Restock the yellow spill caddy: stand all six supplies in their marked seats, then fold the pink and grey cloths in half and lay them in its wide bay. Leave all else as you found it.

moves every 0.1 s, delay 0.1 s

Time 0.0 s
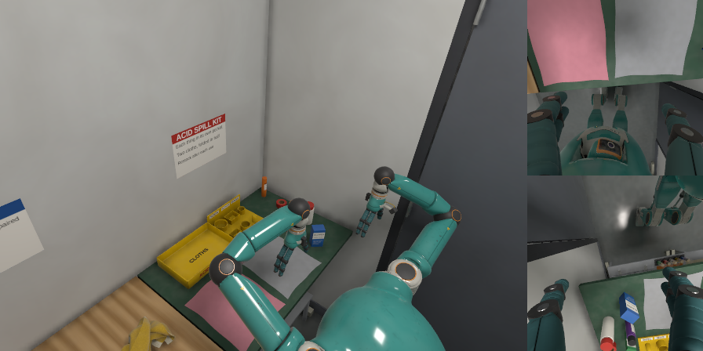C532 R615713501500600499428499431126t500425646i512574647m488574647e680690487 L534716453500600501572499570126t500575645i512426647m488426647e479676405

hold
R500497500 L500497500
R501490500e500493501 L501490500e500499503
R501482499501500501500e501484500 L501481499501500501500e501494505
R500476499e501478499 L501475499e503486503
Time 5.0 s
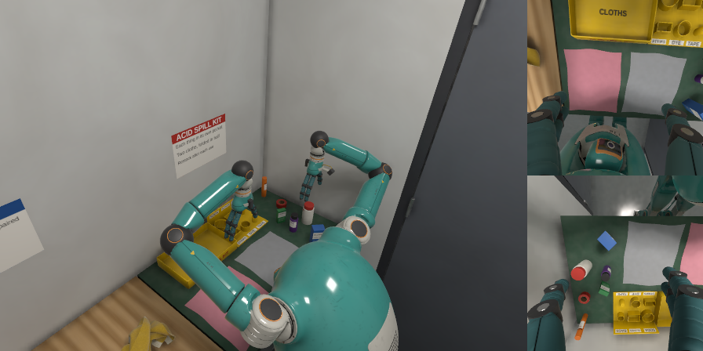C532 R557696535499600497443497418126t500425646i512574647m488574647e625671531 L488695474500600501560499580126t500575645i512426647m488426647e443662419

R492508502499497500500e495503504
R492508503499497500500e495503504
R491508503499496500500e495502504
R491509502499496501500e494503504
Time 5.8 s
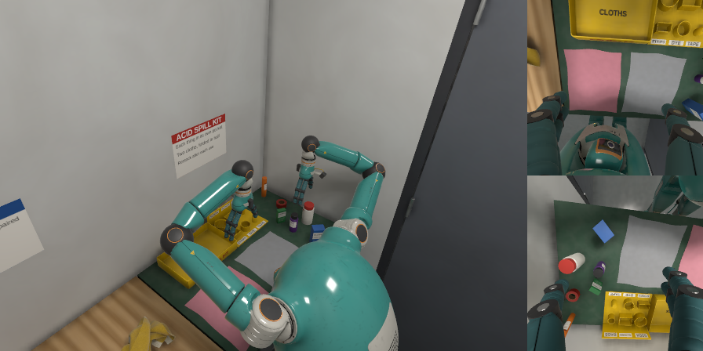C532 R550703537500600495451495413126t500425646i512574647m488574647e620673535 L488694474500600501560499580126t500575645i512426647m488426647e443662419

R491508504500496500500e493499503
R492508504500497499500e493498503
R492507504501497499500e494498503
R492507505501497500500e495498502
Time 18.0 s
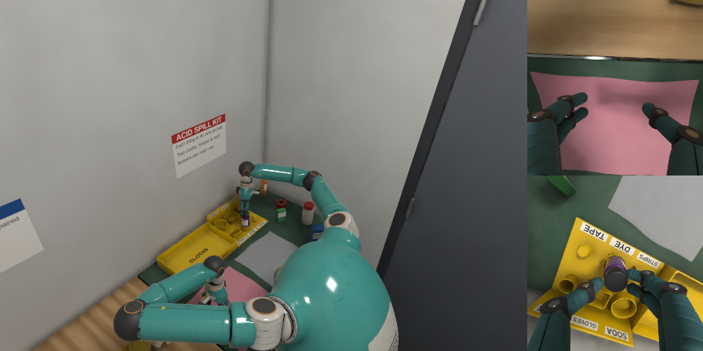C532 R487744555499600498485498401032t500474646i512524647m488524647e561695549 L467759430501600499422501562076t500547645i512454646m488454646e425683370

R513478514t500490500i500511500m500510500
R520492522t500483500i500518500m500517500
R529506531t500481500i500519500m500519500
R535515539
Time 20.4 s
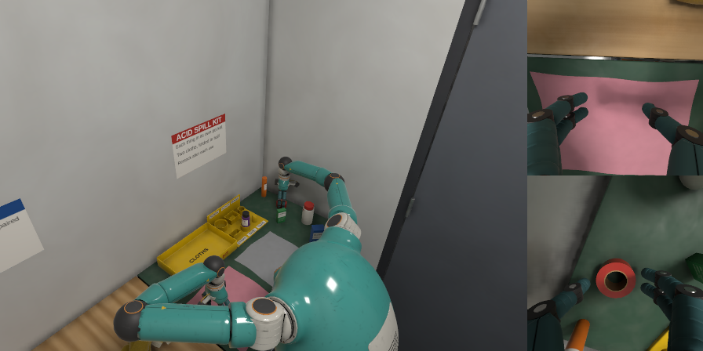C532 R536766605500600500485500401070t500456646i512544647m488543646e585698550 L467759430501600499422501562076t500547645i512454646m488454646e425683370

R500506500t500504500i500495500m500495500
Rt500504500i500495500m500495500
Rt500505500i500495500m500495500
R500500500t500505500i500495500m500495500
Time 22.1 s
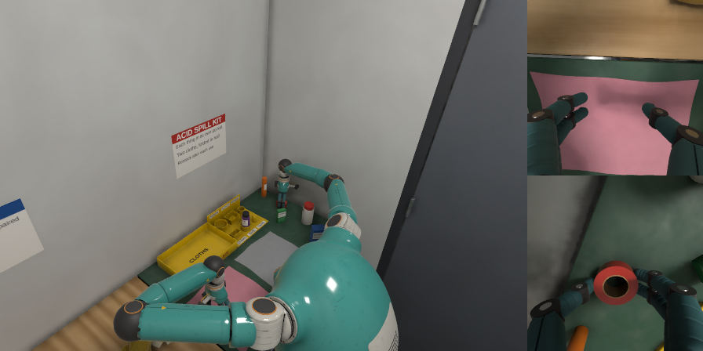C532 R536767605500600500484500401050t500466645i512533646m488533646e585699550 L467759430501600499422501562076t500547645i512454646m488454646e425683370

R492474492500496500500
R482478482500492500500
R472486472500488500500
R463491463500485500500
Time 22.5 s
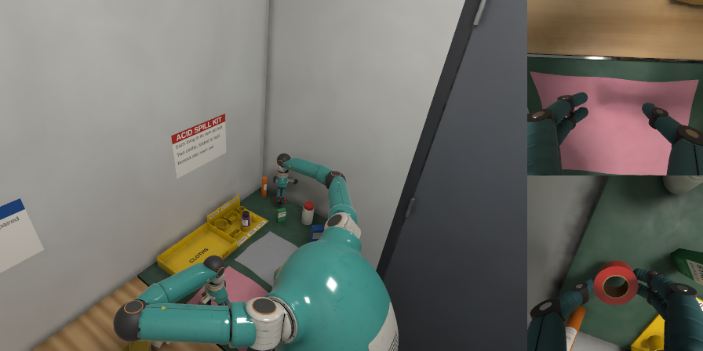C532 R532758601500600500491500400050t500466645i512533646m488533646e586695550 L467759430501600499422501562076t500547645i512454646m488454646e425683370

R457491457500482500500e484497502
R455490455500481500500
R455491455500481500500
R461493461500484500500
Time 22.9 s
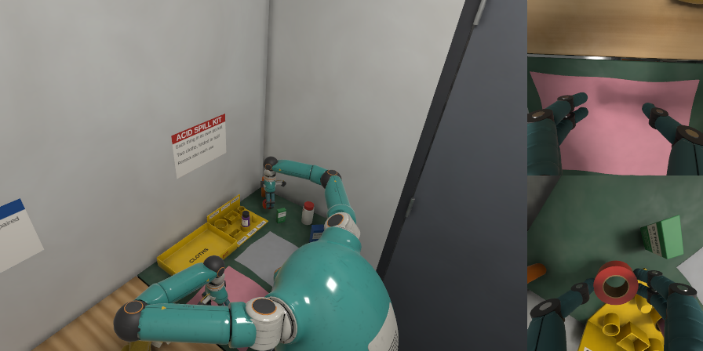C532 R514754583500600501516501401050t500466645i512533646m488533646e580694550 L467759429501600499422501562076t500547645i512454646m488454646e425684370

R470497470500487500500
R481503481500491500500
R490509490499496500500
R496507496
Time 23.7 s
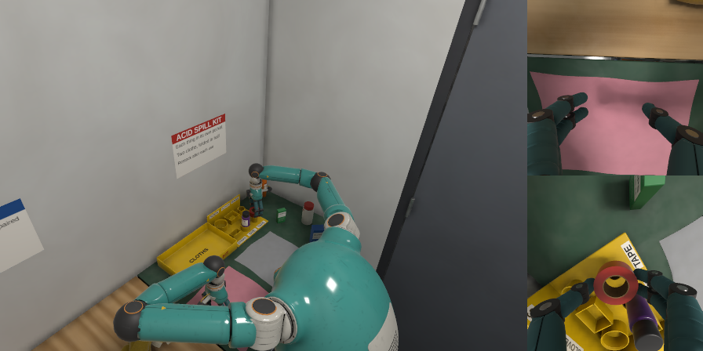C532 R499755569500600500536500407050t500466645i512533646m488533646e570697550 L467759429501600499422501562076t500547645i512454646m488454646e425684370

R501503502499500501500
R501507502499500501500
R500511502499500501500
R500513501
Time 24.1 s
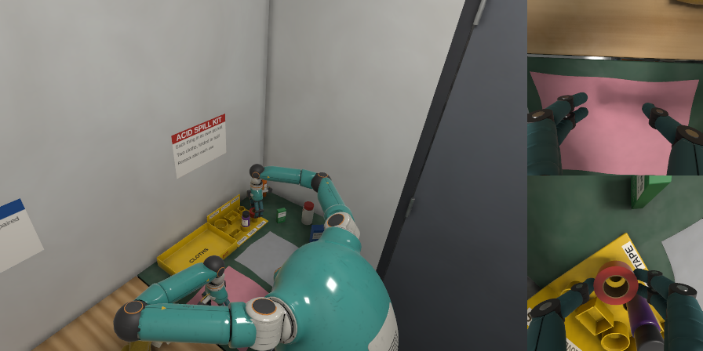C532 R499757570499600499536500407050t500466645i512533646m488533646e571698550 L467759429501600499422501562076t500547645i512454646m488454646e425684370

R500513500
R500513500
R500513500
R500512500
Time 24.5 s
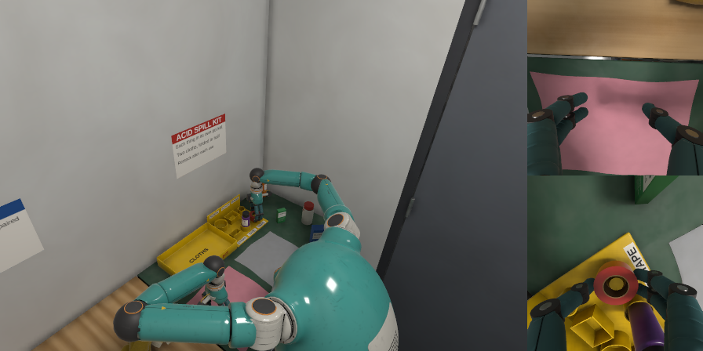C532 R499763570499600499536499407050t500466645i512533646m488533646e571700550 L467759429501600499422501562076t500547645i512454646m488454646e425684370

R499510500
R500507500
R500505500
hold
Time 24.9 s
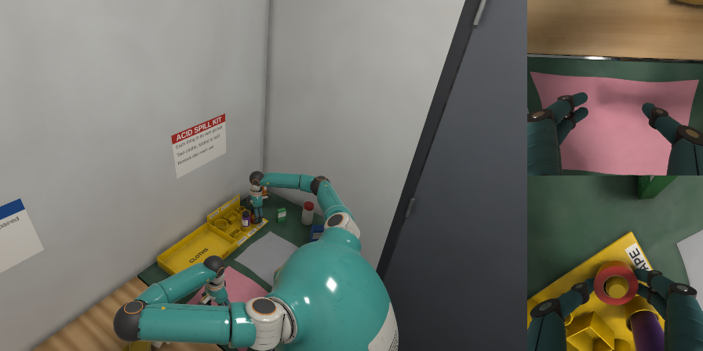C532 R499767570499600499536499407050t500466645i512533646m488533646e571702550 L467759430501600499422501562076t500547645i512454646m488454646e425684370

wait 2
Rt500508499i500494499m500494499
R500500500t500501500i500499500m500499500
Rt500499500i500502500m500502500
R500499500t500498500i500503500m500503500
R500493500t500497500i500504500m500504500
R501486500t500494500i500506500m500505500
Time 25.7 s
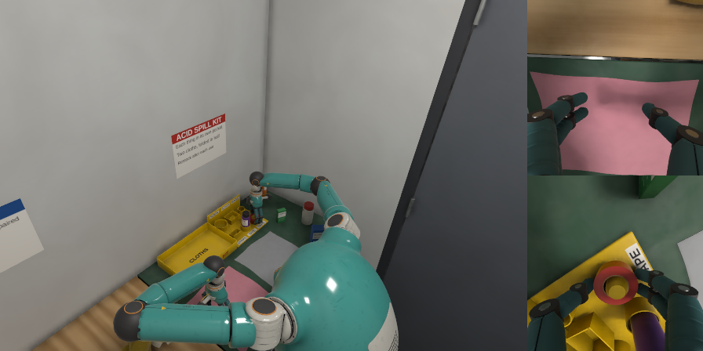C532 R499767570499600499537499407054t500464645i512535646m488536646e571703550 L467759429501600499422501562076t500547645i512454646m488454646e425684370

R507477500t500495500
R515471501500499500500t500505500i500495500m500495500
R529470502m500491500
R543473502500499499500t500502500i500499500m500499500
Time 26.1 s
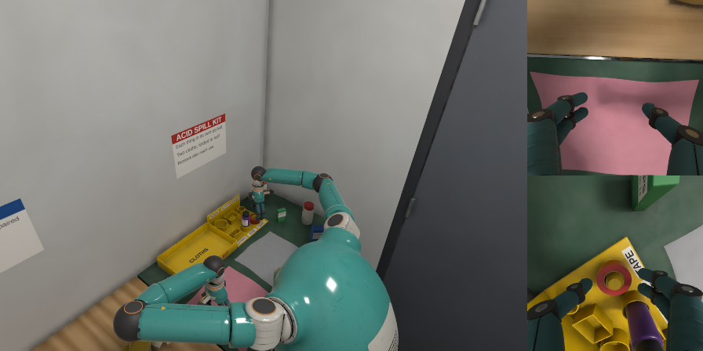C532 R502758570498600499537500407061t500460645i512539647m488539646e574698550 L467759430501600499422501562076t500547645i512454646m488454646e425684370

R551474503501499499500t500507499i500495499m500495499
R552475502t500505500i500495500m500495500
R544480501500499499500i500495500m500495500
R535487501t500502500i500498500m500499500
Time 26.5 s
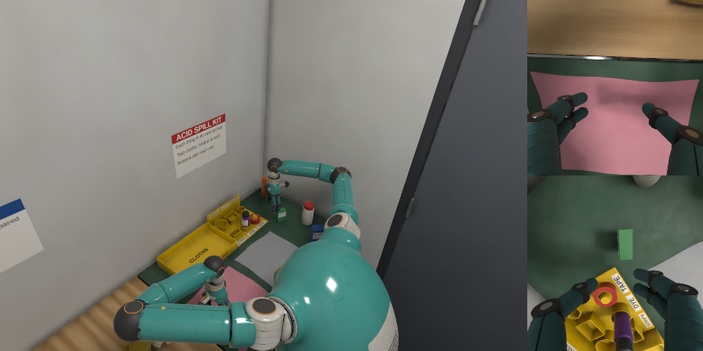C532 R522746571499600500538501408046t500468645i512532646m488532646e593687548 L467759430501600499422501562076t500547645i512454646m488454646e425684370

R521497501t500508498i500494499m500495499
R510505501t500502500i500498500m500499500
R503506501t500505499i500495499m500495499
Rt500496501i500502501m500501501
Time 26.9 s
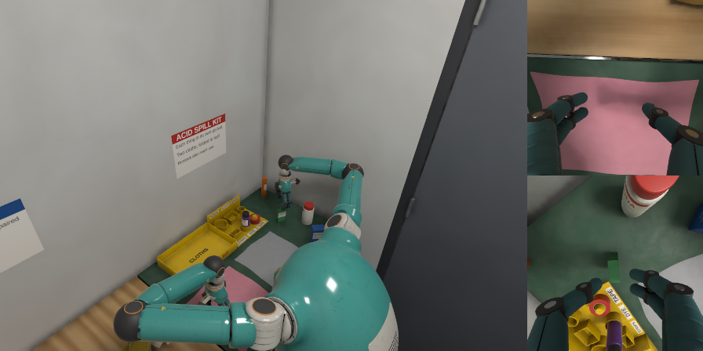C532 R532744571500600500539500408036t500474644i512527646m488528646e602682545 L467759429501600499422501562076t500547645i512454646m488454646e425684369

R500500500
Rt500496501
R500501500i500501500
R499506501
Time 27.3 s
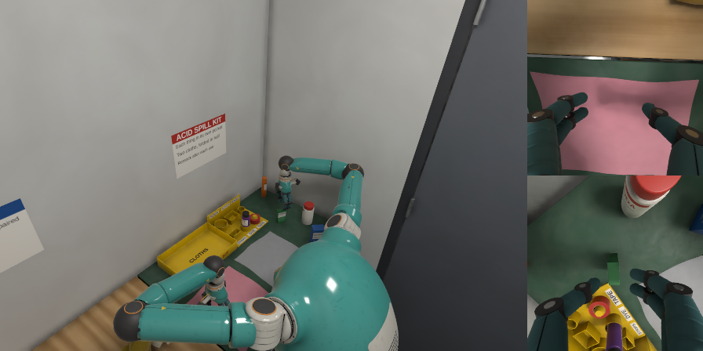C532 R533744571500600500539500408041t500471645i512529647m488528646e602682545 L467759429501600499422501562076t500547645i512454646m488454646e425684370

R498512502500499499500t500504500i500495500m500496500
R498518502m500495500
R499523501t500505500i500495500m500495500
R500521500t500504500i500495500m500495500
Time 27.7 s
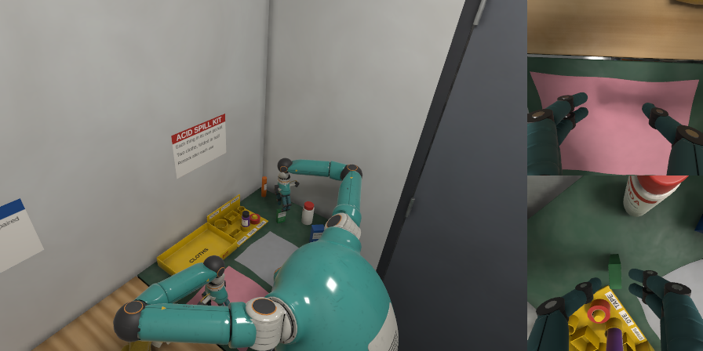C532 R532749571501600500540500408035t500473645i512526647m488526647e601684546 L467759429501600499422501562076t500547645i512454646m488454646e425684370

R499515500t500504500i500495500m500495500
R500508500t500504500i500495500m500495500
Rt500504500i500495500m500495500
Rt500504500i500495500m500495500
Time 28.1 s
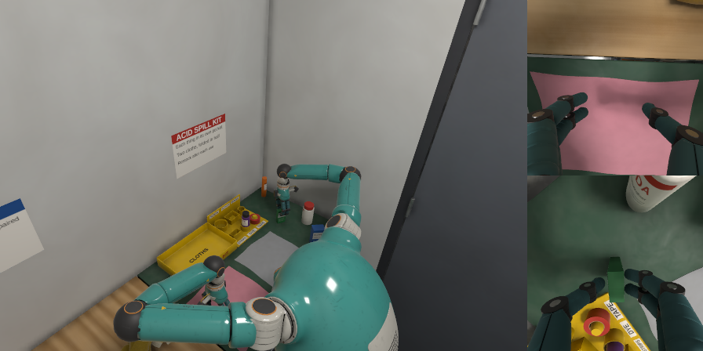C532 R532756572501600500540500408025t500478645i512520647m488520647e600687547 L467759430501600499422501562076t500547645i512454646m488454646e425684370

Rt500504500i500495500m500495500
Rt500504500i500495500m500495500
Rt500501500i500499500m500499500
Rt500503499i500497499m500497499
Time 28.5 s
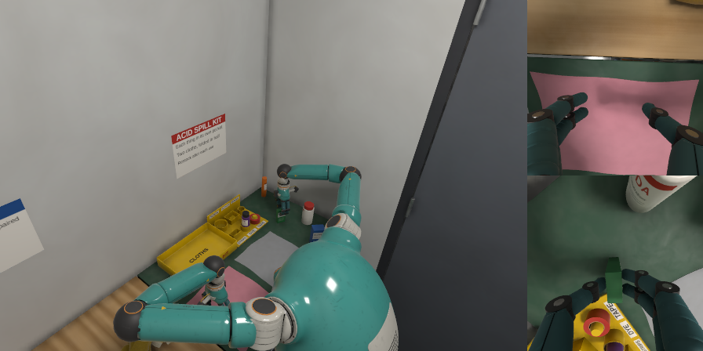C532 R532756572501600500540500408017t500481646i512516647m488515647e601686547 L467759429501600499422501562076t500547645i512454646m488454646e425684370

Rt500507497i500495497m500495497
R500499500t500509496i500493497m500494497
R500494500
R499485500t500508497m500493498
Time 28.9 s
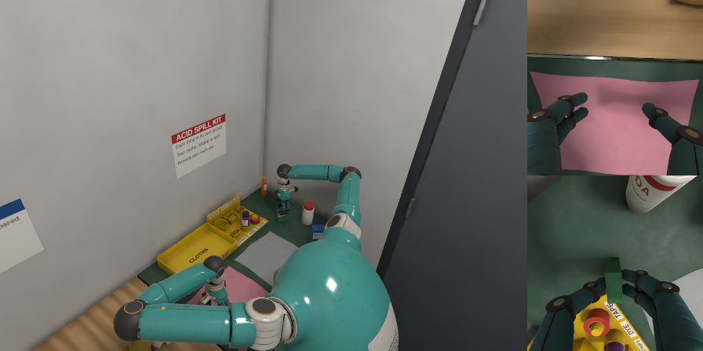C532 R532756572501600500540500408015t500482645i512515646m488515646e601686547 L467759430501600499422501562076t500547645i512454646m488454646e425684370

R498472499
R495462497500498500500
R483460490500495500500e488493503
R470462483500492500500
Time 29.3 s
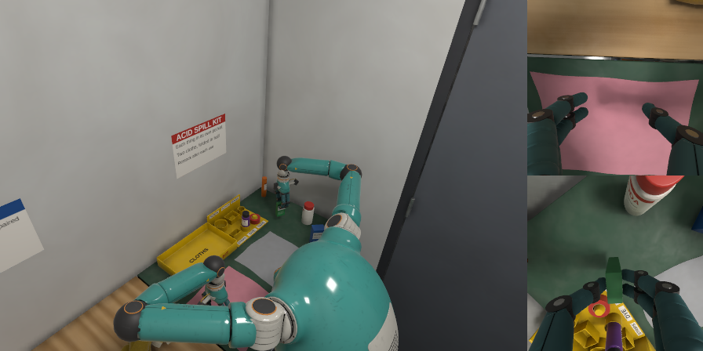C532 R530743571500600500541500409015t500482645i512515646m488515646e601683546 L467759429501600499422501562076t500547645i512454646m488454646e425684370

R459467477500490500500
R454472474500488500500
R452473473500487500500
R450474472500487500500e447498502
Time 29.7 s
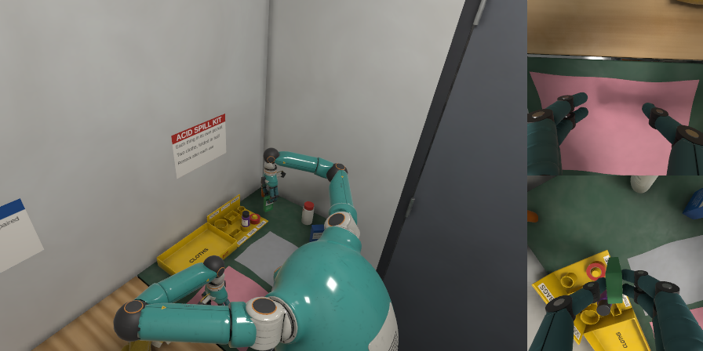C532 R512729561500600500555500417015t500482645i512515646m488515646e586685549 L467759430501600499422501562076t500547645i512454646m488454646e425683370

R449478472501487500500e448487497
R449483471501487500500e449484493
R452494472500488500500e454492491
R458510476500489500500
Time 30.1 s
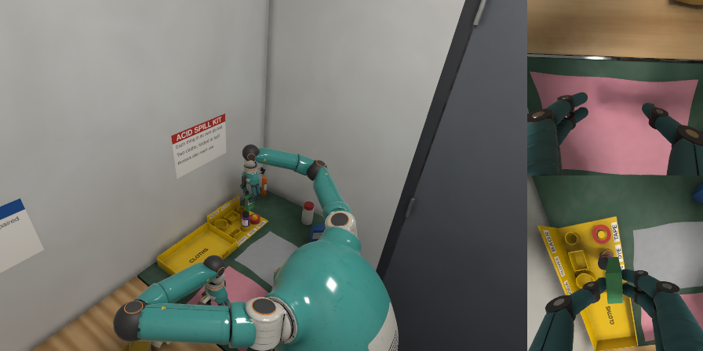C532 R489720548500600500571500429015t500482645i512515646m488515646e563681549 L467759429501600499422501562076t500547645i512454646m488454646e425683370

R468523482500492501500
R479534488500495501500
R488540493500497500500
R493539497
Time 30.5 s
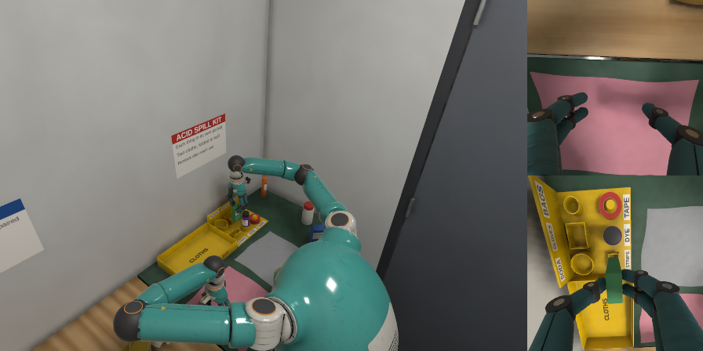C532 R477732541500600500578500437015t500482645i512515646m488515646e550685546 L467759429501600499422501562076t500547645i512454646m488454646e425684370

R497530499
R500519500499500501500
R500509500
hold
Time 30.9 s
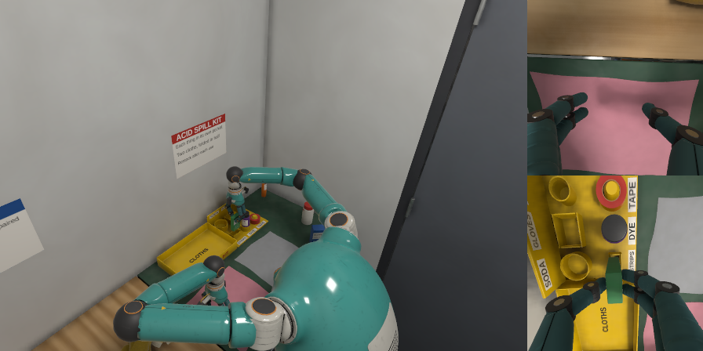C532 R476743541500600500578500438015t500482645i512515646m488515646e549691546 L467759430501600499422501562076t500547645i512454646m488454646e425684370

hold
hold
R501502499
R501505499499499500500
R500509499498499499500
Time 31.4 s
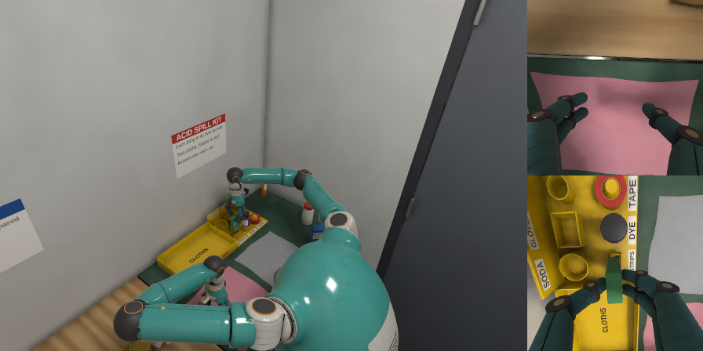C532 R476744541500600500578500438015t500482645i512515646m488515646e549692546 L467759429501600499422501562076t500547645i512454646m488454646e425684370

R500512499
R500514499
R500514499
R499513500
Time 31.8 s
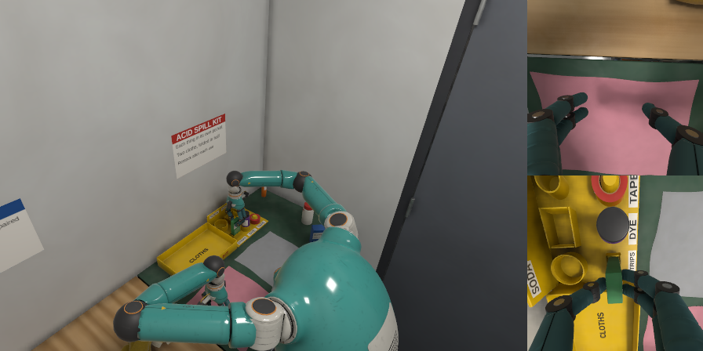C532 R476749540501600498579498438015t500482645i512515646m488515646e549694546 L467759429501600499422501562076t500547645i512454646m488454646e425684370

R499512500
R500509500
R500506500
R500503500
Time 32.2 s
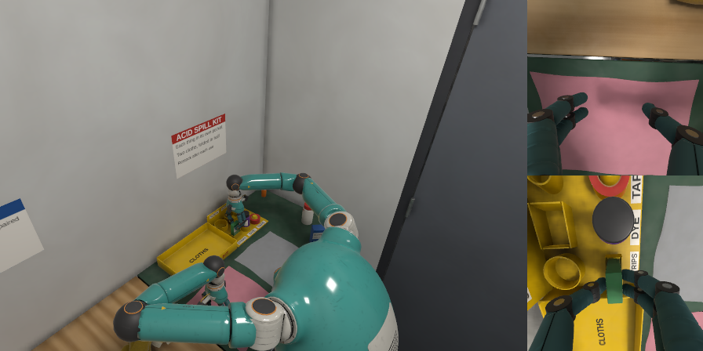C532 R476754540501600498579498439015t500482645i512515646m488515646e549697546 L467759430501600499422501562076t500547645i512454646m488454646e425684370

hold
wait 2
Rt500504499i500497499m500497499
R500499500t500500501i500499500m500499500
Rt500499500i500502500m500502500
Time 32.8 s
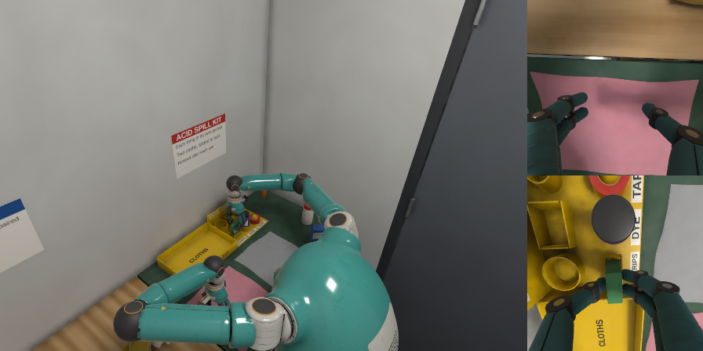C532 R476754540501600498579498439016t500482645i512515646m488515646e549697546 L467759430501600499422501562076t500547645i512454646m488454646e425684370

R500498500t500498499i500503500m500503500
R500494500t500497499i500504500m500504500
R501487500t500494500i500506500m500507500
R504479500500499500500t500496500i500506500
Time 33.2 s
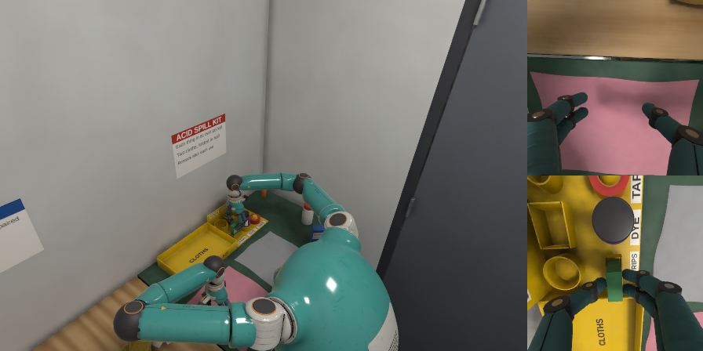C532 R476753540501600498579498439021t500480645i512518647m488518647e549696546 L467759430501600499422501562076t500547645i512454646m488454646e425684370

R509475500500498501500t500497501i500505500m500505500
R520481499499495501500t500490500i500511500m500511500
R534489499498492501500t500482500i500518500m500518500
R547494498498490501500t500479500i500521500m500521500
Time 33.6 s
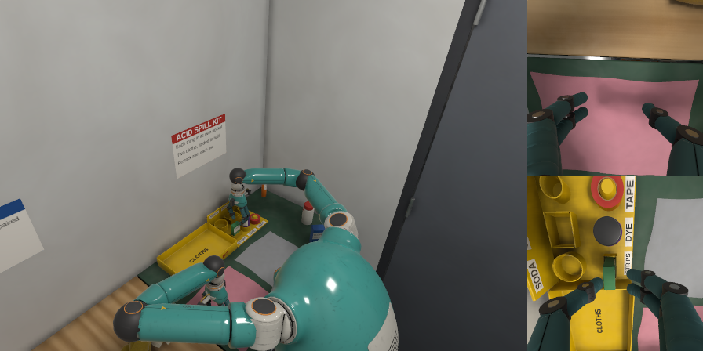C532 R480744540500600498581499442035t500473645i512526647m488526647e554692547 L467759429501600499422501562076t500547645i512454646m488454646e425684370

R555495497498488501500t500485500i500516500
R560495496497487501500e560483503
R560495496497486501500
R560495496497486501500
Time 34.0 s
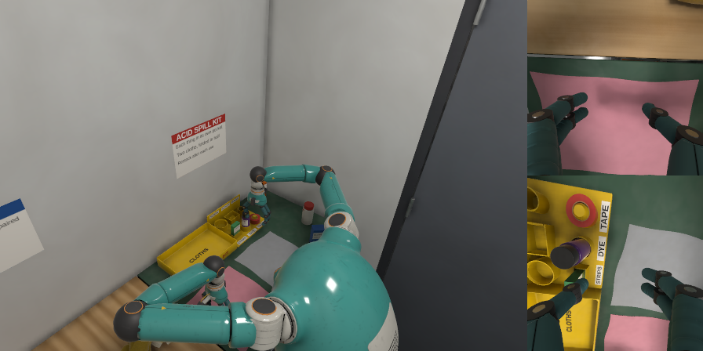C532 R503742538498600495590499456075t500453645i512546647m488545647e577688550 L467759430501600499422501562076t500547645i512454646m488454646e425684369

R560495496497487501500m500501500
R560494496496487501500
R560495496496486500500
R559495496497487500500
